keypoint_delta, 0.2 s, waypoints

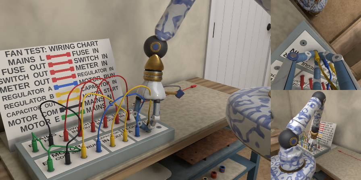R 41 393 754, -8 97 -23, -54 -24 -81, 7, tips 0 -11 143, 6 11 143, -5 9 143. Base. Camera 461, 0 34 94, 100 0 0

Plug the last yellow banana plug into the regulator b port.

R499501498498499495503501502t500499500i501500500m500500500 B500500500
